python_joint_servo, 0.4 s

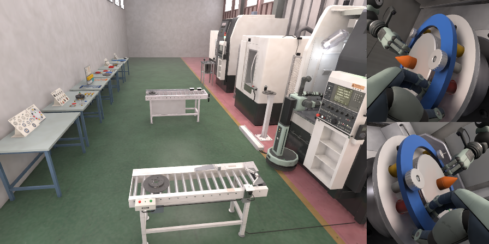R joints 94 4 43 11 -1 -75 -96, 691 -97 1086, 20 10 -98, 0 100 10, 22, tips 12 23 104, 19 57 105, 4 58 104, -8 36 47. L joints 99 11 46 25 13 -70 -110, 685 137 1083, 19 -7 -98, -1 100 -8, 19, tips 12 -22 104, 20 -54 106, 4 -54 105, -8 -36 47. Torso joints 824. Base. Camera -2225 -3008 2307, 12 90 -41, 99 -13 1
right.servo_j([1.639, 0.065, 0.745, 0.199, -0.024, -1.301, -1.675])
right.gripper.move(0.022)
right.move_thumb(0.012, 0.023, 0.104)
right.move_index(0.019, 0.057, 0.105)
right.move_middle(0.004, 0.058, 0.104)
right.move_ring(-0.008, 0.036, 0.047)
left.servo_j([1.735, 0.192, 0.796, 0.429, 0.228, -1.217, -1.923])
left.gripper.move(0.019)
left.move_thumb(0.012, -0.022, 0.104)
left.move_index(0.020, -0.054, 0.106)
left.move_middle(0.004, -0.054, 0.105)
left.move_ring(-0.008, -0.036, 0.047)
torso.move(0.824)
base.move(0.000, 0.000, 0.000)

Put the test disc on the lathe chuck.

right.servo_j([1.658, 0.082, 0.733, 0.259, -0.028, -1.276, -1.665])
right.gripper.move(0.038)
right.move_thumb(0.013, 0.014, 0.104)
right.move_index(0.019, 0.064, 0.105)
right.move_middle(0.006, 0.068, 0.105)
right.move_ring(-0.008, 0.035, 0.051)
left.servo_j([1.731, 0.185, 0.792, 0.414, 0.224, -1.227, -1.917])
left.gripper.move(0.035)
left.move_thumb(0.012, -0.016, 0.104)
left.move_index(0.020, -0.061, 0.105)
left.move_middle(0.005, -0.066, 0.105)
left.move_ring(-0.008, -0.035, 0.051)
